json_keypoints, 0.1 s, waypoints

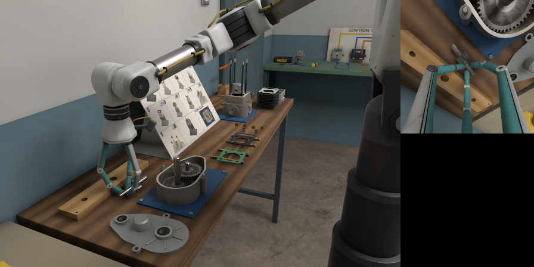R 582 16 12, 0 0 -100, -18 98 0, 13, tips 0 -12 199, 13 8 199, -10 5 198. Base. Camera 151 615 451, 32 -87 -37, -94 -34 -1
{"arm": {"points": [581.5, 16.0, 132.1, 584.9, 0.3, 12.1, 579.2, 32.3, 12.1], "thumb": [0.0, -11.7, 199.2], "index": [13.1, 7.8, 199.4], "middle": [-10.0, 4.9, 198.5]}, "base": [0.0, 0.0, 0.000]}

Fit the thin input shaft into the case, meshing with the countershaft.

{"arm": {"points": [580.8, 16.6, 134.4, 583.1, 7.1, 14.4, 579.6, 26.8, 14.4], "thumb": [0.0, -10.8, 199.5], "index": [8.7, 5.5, 198.3], "middle": [-8.3, 5.2, 198.4]}, "base": [-0.2, 0.1, 0.000]}
